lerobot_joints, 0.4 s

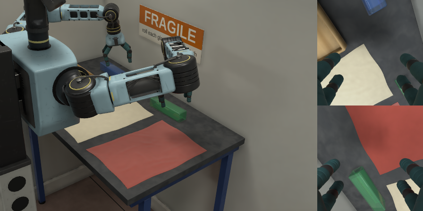R joints 107 34 -106 96 96 -79 -94, 512 -124 156, 13 -3 -99, -90 41 -13, 83, tips 19 -50 131, 19 50 131, -19 50 131, -19 -50 131. L joints 96 58 -93 95 -90 84 10, 530 287 162, 13 -4 -99, 88 -45 14, 83, tips 19 50 131, 19 -50 131, -19 -50 131, -19 50 131. Torso joints 664. Base. Camera -395 -1102 896, 56 66 -50, 78 -62 5
{"right_j1.pos": 106.5, "right_j2.pos": 33.6, "right_j3.pos": -106.4, "right_j4.pos": 96.4, "right_j5.pos": 95.7, "right_j6.pos": -79.3, "right_j7.pos": -94.3, "right_grip.pos": 75, "right_thumb_x.pos": 18.6, "right_thumb_y.pos": -50.1, "right_thumb_z.pos": 130.7, "right_index_x.pos": 18.6, "right_index_y.pos": 49.6, "right_index_z.pos": 131.0, "right_middle_x.pos": -18.6, "right_middle_y.pos": 49.6, "right_middle_z.pos": 131.0, "right_ring_x.pos": -18.6, "right_ring_y.pos": -49.6, "right_ring_z.pos": 131.0, "left_j1.pos": 96.4, "left_j2.pos": 58.3, "left_j3.pos": -93.2, "left_j4.pos": 95.3, "left_j5.pos": -89.6, "left_j6.pos": 84.5, "left_j7.pos": 10.0, "left_grip.pos": 75, "left_thumb_x.pos": 18.6, "left_thumb_y.pos": 49.9, "left_thumb_z.pos": 131.1, "left_index_x.pos": 18.6, "left_index_y.pos": -49.6, "left_index_z.pos": 131.4, "left_middle_x.pos": -18.6, "left_middle_y.pos": -49.6, "left_middle_z.pos": 131.4, "left_ring_x.pos": -18.6, "left_ring_y.pos": 49.7, "left_ring_z.pos": 131.4, "t1.pos": 664.2, "forward.pos": 0.0, "left.pos": 0.0, "turn_left.pos": 0.0}

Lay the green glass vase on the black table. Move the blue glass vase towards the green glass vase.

{"right_j1.pos": 101.4, "right_j2.pos": 21.4, "right_j3.pos": -104.9, "right_j4.pos": 83.8, "right_j5.pos": 92.8, "right_j6.pos": -75.3, "right_j7.pos": -114.3, "right_grip.pos": 75, "right_thumb_x.pos": 18.6, "right_thumb_y.pos": -50.3, "right_thumb_z.pos": 130.7, "right_index_x.pos": 18.6, "right_index_y.pos": 50.0, "right_index_z.pos": 131.0, "right_middle_x.pos": -18.6, "right_middle_y.pos": 50.0, "right_middle_z.pos": 131.0, "right_ring_x.pos": -18.6, "right_ring_y.pos": -50.0, "right_ring_z.pos": 131.0, "left_j1.pos": 92.9, "left_j2.pos": 60.7, "left_j3.pos": -93.4, "left_j4.pos": 82.3, "left_j5.pos": -92.0, "left_j6.pos": 79.2, "left_j7.pos": 14.5, "left_grip.pos": 75, "left_thumb_x.pos": 18.6, "left_thumb_y.pos": 50.3, "left_thumb_z.pos": 130.8, "left_index_x.pos": 18.6, "left_index_y.pos": -50.0, "left_index_z.pos": 131.3, "left_middle_x.pos": -18.6, "left_middle_y.pos": -50.0, "left_middle_z.pos": 131.3, "left_ring_x.pos": -18.6, "left_ring_y.pos": 50.1, "left_ring_z.pos": 131.3, "t1.pos": 664.4, "forward.pos": -0.1, "left.pos": 0.0, "turn_left.pos": 0.0}
